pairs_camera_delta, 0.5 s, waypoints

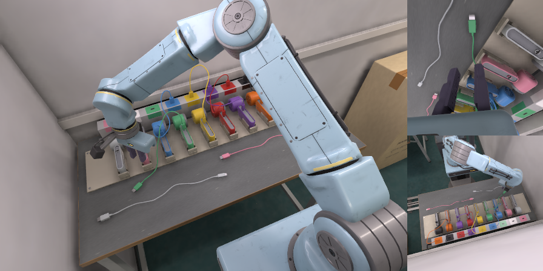R -202 55 671, 3 74 67, -90 -28 35, 24. Base. Camera 640, -8 -67 -73

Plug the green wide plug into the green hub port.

position x=-20 y=+72 z=+34 rotation rx=-6.1 ry=+4.0 rz=+11.3
